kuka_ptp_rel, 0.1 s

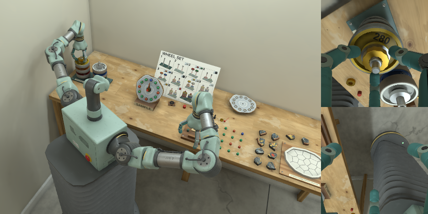R joints 143 63 -113 116 -104 128 16, 353 -332 312, 0 1 -100, -99 17 0, 110, tips 0 -63 147, 54 31 147, -54 31 147. L joints 118 76 -112 56 -128 120 -34, 400 689 168, 0 -1 -100, 89 46 0, 50, tips 0 33 146, 28 -17 147, -29 -16 147. Torso joints 362. Base. Camera -492 -802 1409, 55 46 -70, 70 -71 10

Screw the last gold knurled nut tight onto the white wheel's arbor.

R: GRIP(110.0)
L: PTP_REL {A1 1.77, A2 -0.63, A3 -0.64, A4 -0.82, A5 -1.34, A6 2.04, A7 -1.59}
L: GRIP(52.6)
L: SET_thumb({thumb_x 0.0, thumb_y 2.6, thumb_z 0.0})
L: SET_index({index_x 2.2, index_y -0.9, index_z -0.2})
L: SET_middle({middle_x -1.9, middle_y -0.8, middle_z 0.0})
